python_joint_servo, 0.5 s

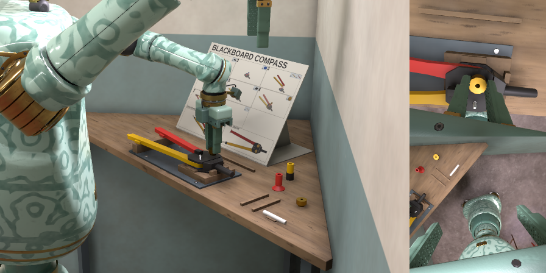R joints 140 17 -105 76 -94 123 -161, 472 -86 444, 0 0 -100, -10 -100 0, 110. L joints 82 57 -88 105 108 -97 99, 463 296 76, 0 1 -100, 36 -93 -1, 23. Torso joints 328. Base. Camera 169 -1223 662, 17 93 -34, 98 -17 0
right.servo_j([2.436, 0.300, -1.831, 1.321, -1.636, 2.155, -2.812])
right.gripper.move(0.110)
left.servo_j([1.423, 0.996, -1.544, 1.828, 1.883, -1.699, 1.733])
left.gripper.move(0.023)
torso.move(0.328)
base.move(0.000, 0.000, 0.000)

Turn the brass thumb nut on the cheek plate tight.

right.servo_j([2.437, 0.301, -1.830, 1.322, -1.636, 2.155, -2.811])
left.servo_j([1.341, 0.987, -1.437, 1.825, 1.884, -1.770, 0.556])
left.gripper.move(0.018)
